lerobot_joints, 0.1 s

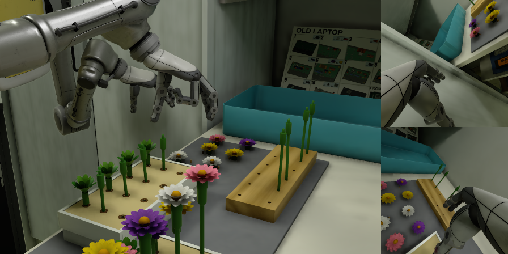R joints 59 64 -46 117 -122 75 -129, 580 -178 181, 4 2 -100, 97 22 4, 100, tips 9 -8 134, 26 108 136, 7 108 136, -10 43 71. L joints -1 7 -45 139 -51 -110 26, 396 206 72, 11 37 -92, -95 -24 -21, 104, tips 9 10 133, 25 -112 135, 6 -113 135, -11 -113 131. Torso joints 713. Base. Camera 769 -1013 459, -19 92 -34, 98 20 -1
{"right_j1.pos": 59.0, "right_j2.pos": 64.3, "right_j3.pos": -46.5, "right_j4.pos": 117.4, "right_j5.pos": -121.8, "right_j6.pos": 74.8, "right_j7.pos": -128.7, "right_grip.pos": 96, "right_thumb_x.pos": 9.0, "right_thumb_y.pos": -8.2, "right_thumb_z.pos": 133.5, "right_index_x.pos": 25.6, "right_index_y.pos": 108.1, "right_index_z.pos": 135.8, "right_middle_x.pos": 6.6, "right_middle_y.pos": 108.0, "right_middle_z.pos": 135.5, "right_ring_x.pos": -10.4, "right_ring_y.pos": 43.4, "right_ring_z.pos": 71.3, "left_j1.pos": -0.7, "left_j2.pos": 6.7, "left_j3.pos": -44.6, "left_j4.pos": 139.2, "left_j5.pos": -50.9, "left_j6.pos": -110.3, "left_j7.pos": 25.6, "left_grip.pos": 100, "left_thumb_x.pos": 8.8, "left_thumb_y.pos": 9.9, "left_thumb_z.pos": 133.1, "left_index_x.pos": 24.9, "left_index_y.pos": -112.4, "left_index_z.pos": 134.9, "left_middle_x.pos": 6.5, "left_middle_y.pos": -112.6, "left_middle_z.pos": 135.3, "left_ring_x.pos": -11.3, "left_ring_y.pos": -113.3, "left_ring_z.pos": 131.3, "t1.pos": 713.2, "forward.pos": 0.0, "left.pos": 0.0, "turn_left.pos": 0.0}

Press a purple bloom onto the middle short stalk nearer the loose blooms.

{"right_j1.pos": 59.0, "right_j2.pos": 60.8, "right_j3.pos": -48.4, "right_j4.pos": 116.5, "right_j5.pos": -126.9, "right_j6.pos": 78.2, "right_j7.pos": -122.8, "right_grip.pos": 79, "right_thumb_x.pos": 11.0, "right_thumb_y.pos": 1.8, "right_thumb_z.pos": 134.5, "right_index_x.pos": 25.6, "right_index_y.pos": 98.1, "right_index_z.pos": 135.8, "right_middle_x.pos": 6.6, "right_middle_y.pos": 97.0, "right_middle_z.pos": 135.5, "right_ring_x.pos": -10.4, "right_ring_y.pos": 43.6, "right_ring_z.pos": 70.6, "left_j1.pos": -0.7, "left_j2.pos": 6.8, "left_j3.pos": -44.6, "left_j4.pos": 139.2, "left_j5.pos": -50.8, "left_j6.pos": -110.3, "left_j7.pos": 25.6, "left_grip.pos": 100, "left_thumb_x.pos": 8.8, "left_thumb_y.pos": 9.9, "left_thumb_z.pos": 133.1, "left_index_x.pos": 24.9, "left_index_y.pos": -112.4, "left_index_z.pos": 134.9, "left_middle_x.pos": 6.5, "left_middle_y.pos": -112.6, "left_middle_z.pos": 135.3, "left_ring_x.pos": -11.3, "left_ring_y.pos": -113.3, "left_ring_z.pos": 131.3, "t1.pos": 713.1, "forward.pos": -0.1, "left.pos": 0.0, "turn_left.pos": 0.0}
